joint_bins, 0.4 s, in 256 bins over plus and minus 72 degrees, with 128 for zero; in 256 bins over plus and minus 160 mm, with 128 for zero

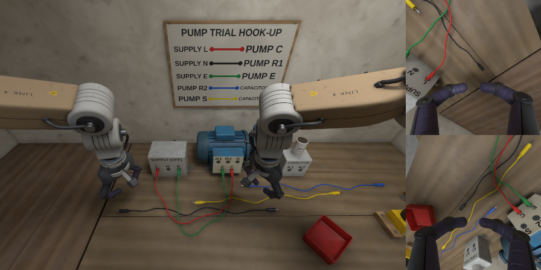R joints 106 11 -117 92 -71 7 133, 421 -176 913, 9 -12 -99, 80 61 0, 20, tips 0 -19 130, 0 18 131. L joints 107 21 -119 98 -71 5 127, 421 237 913, 9 11 -99, -79 61 0, 20, tips 0 19 130, 0 -18 130. Torso joints 512. Base. Head 0 40. Camera 104 0 1392, 76 0 -65, 0 -100 0

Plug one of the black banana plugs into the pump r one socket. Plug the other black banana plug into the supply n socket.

118 134 129 122 124 124 160 39 128 128 128 128 128 128 117 130 130 119 124 125 162 40 128 128 128 128 128 128 128 128 128 128 128 128
